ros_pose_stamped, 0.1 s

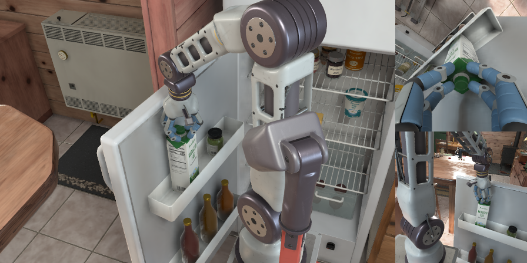R 588 -205 1096, 11 -14 -98, 76 65 -1, 17, tips 18 -17 146, 18 16 146, -18 20 147, -18 -20 147. Base. Camera 150 640 1852, 33 -71 -62, -92 -38 -6
pose: {position: {x: 0.5875, y: -0.2048, z: 1.0958}, orientation: {x: 0.416, y: 0.905, z: -0.041, w: 0.079}}
gripper: {position: 0.0173}
thumb: {thumb_x: 0.0184, thumb_y: -0.0168, thumb_z: 0.1457}
index: {index_x: 0.0184, index_y: 0.0165, index_z: 0.1457}
middle: {middle_x: -0.0184, middle_y: 0.0197, middle_z: 0.1467}
ring: {ring_x: -0.0184, ring_y: -0.0199, ring_z: 0.1468}
base: {forward: 0.0000, left: 0.0000, turn_left: 0.000}

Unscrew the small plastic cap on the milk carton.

pose: {position: {x: 0.5863, y: -0.2049, z: 1.0958}, orientation: {x: 0.380, y: 0.921, z: -0.037, w: 0.081}}
gripper: {position: 0.0000}
thumb: {thumb_x: 0.0184, thumb_y: -0.0068, thumb_z: 0.1417}
index: {index_x: 0.0184, index_y: 0.0005, index_z: 0.1387}
middle: {middle_x: -0.0184, middle_y: 0.0007, middle_z: 0.1387}
ring: {ring_x: -0.0184, ring_y: 0.0002, ring_z: 0.1388}
base: {forward: 0.0000, left: 0.0002, turn_left: 0.000}
